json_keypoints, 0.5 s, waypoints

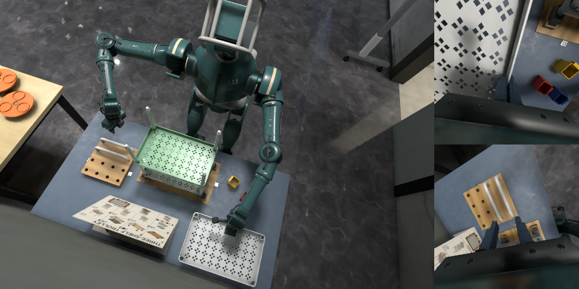R 374 -441 917, 5 -21 -98, -98 19 -9, 36. L 627 254 822, -1 -1 -100, -100 0 1, 4. Base. Camera 763 111 1949, -42 -3 -91, -30 95 10
{"right": {"points": [368.3, -415.5, 1034.2, 401.3, -446.1, 919.4, 346.7, -435.5, 914.5]}, "left": {"points": [627.6, 255.5, 942.2, 615.1, 254.4, 822.3, 638.6, 254.4, 822.1]}, "base": [0.0, 0.0, 0.000]}

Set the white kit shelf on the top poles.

{"right": {"points": [368.0, -415.5, 1035.2, 401.1, -445.9, 920.5, 346.5, -435.4, 915.5]}, "left": {"points": [603.0, 174.9, 1095.9, 593.3, 175.0, 975.8, 613.8, 174.9, 975.9]}}
